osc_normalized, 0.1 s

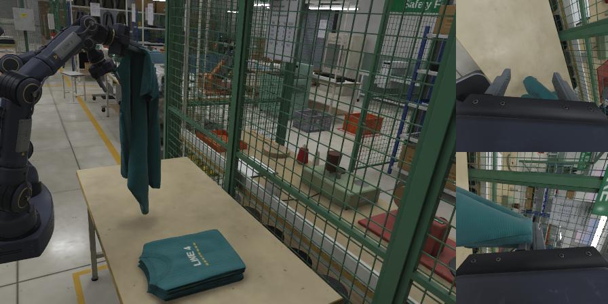R 540 19 775, 91 27 -31, 25 24 94, 3. L 474 335 570, 46 4 -88, 80 -44 40, 77. Base. Camera 230 -1379 904, 43 83 -35, 90 -43 8

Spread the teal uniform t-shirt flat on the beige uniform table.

[0.000, 0.000, 0.000, 0.000, 0.000, 0.000, 0.97, 0.000, 0.000, 0.000, 0.000, 0.000, 0.000, -0.40, 0.000, 0.000, 0.000]
